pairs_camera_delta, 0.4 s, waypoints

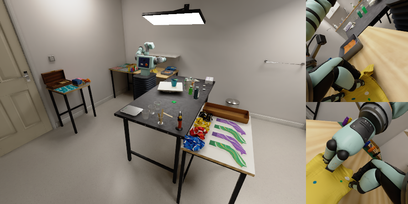R 40 -743 3148, 0 89 45, -81 -27 52, 0, tips 14 28 104, 18 39 105, 6 40 104. L 3 -712 3085, 0 89 45, -93 -17 33, 0, tips 12 -29 104, 17 -42 105, 4 -41 106. Base. Camera 1615, 0 -89 -45

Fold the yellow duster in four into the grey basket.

R: position x=+16 y=-33 z=-27 rotation rx=-0.1 ry=-0.1 rz=+0.0 thumb thumb_x=+2 thumb_y=+27 thumb_z=-12 index index_x=-4 index_y=-18 index_z=-10 middle middle_x=-3 middle_y=-8 middle_z=-4 | L: position x=+16 y=-31 z=-27 rotation rx=-0.1 ry=+0.0 rz=+0.1 thumb thumb_x=+4 thumb_y=-27 thumb_z=-13 index index_x=-1 index_y=+16 index_z=-8 middle middle_x=+0 middle_y=+11 middle_z=-6 | base forward=+0 left=+0 turn_left=+0.0
